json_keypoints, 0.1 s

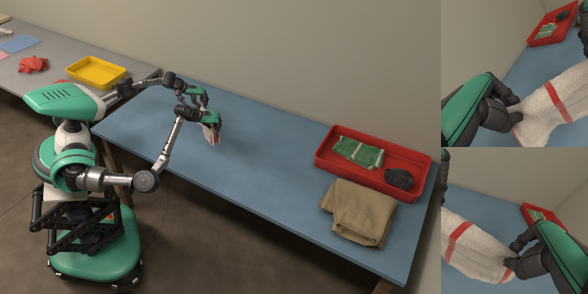R 717 -122 243, 21 12 -97, 97 7 22, 6, tips 18 33 125, 22 54 127, 9 54 126, -13 47 122, -28 49 110. L 714 49 243, 22 -11 -97, -97 3 -23, 5, tips 13 -33 124, 22 -53 126, 4 -53 128, -14 -50 123, -28 -49 109. Base. Camera 386 -1338 1296, 21 70 -68, 95 -31 -3
{"right": {"points": [691.4, -136.0, 359.7, 703.9, -122.7, 240.4, 729.4, -120.8, 246.2], "thumb": [18.5, 33.0, 124.5], "index": [21.8, 54.1, 126.8], "middle": [9.2, 54.4, 126.2], "ring": [-12.8, 47.1, 122.1], "little": [-27.9, 49.0, 109.7]}, "left": {"points": [687.1, 61.5, 359.1, 701.8, 49.0, 240.0, 726.2, 48.2, 245.7], "thumb": [13.4, -32.9, 124.4], "index": [21.6, -53.1, 126.5], "middle": [3.7, -52.7, 127.7], "ring": [-13.5, -49.6, 122.7], "little": [-27.6, -48.7, 109.4]}, "base": [0.0, 0.0, 0.000]}

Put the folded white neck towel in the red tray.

{"right": {"points": [691.2, -136.3, 360.4, 707.0, -122.6, 241.8, 726.4, -121.2, 246.2], "thumb": [21.2, 77.5, 100.1], "index": [18.0, 24.1, 111.5], "middle": [5.3, 39.4, 118.1], "ring": [-12.3, 47.5, 121.8]}, "left": {"points": [686.9, 61.4, 359.3, 704.3, 48.8, 240.8, 723.7, 48.1, 245.4], "thumb": [21.1, -78.5, 99.6], "index": [17.8, -23.3, 111.3], "middle": [5.4, -35.0, 117.5], "ring": [-12.7, -46.6, 121.3], "little": [-27.5, -49.5, 109.4]}, "base": [19.6, -44.6, 0.029]}
